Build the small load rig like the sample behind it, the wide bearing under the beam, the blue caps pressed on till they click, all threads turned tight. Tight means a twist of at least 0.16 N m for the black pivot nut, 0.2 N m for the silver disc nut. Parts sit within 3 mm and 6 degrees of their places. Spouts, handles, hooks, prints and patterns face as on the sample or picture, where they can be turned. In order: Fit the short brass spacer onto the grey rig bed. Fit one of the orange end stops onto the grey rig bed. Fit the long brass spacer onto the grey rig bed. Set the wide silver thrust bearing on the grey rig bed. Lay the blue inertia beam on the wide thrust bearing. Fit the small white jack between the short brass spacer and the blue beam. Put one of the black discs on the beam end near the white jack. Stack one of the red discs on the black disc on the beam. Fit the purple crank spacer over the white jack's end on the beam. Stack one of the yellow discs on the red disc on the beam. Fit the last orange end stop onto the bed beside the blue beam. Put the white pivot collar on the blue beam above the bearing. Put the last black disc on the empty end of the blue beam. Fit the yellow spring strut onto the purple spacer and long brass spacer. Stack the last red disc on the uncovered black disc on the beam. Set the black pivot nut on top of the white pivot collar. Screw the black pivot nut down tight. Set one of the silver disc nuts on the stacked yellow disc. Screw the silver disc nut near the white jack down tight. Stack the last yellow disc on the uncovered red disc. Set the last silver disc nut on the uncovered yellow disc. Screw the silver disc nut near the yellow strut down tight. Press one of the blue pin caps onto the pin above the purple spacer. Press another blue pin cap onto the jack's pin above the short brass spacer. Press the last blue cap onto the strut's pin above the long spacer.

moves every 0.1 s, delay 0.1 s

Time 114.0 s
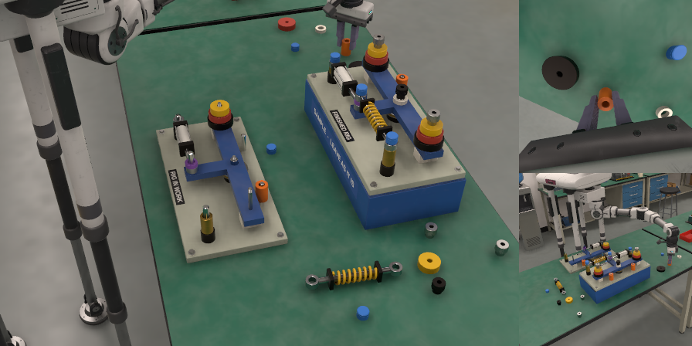C543 R553754649499600501414499551025e464693640

R476484482500506500500
R468486474500507500500
R461489467500509500500
R458492464499510501500
R458493461499510501500
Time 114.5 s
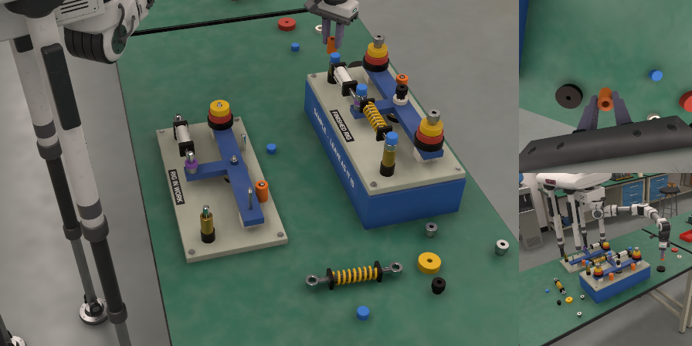C543 R540747639500600502420499560025e451689647

R460493459499510501500e473500510
R461493456500511501500
R462493455500511501500
R463493455499510501500
R465493455499510500500
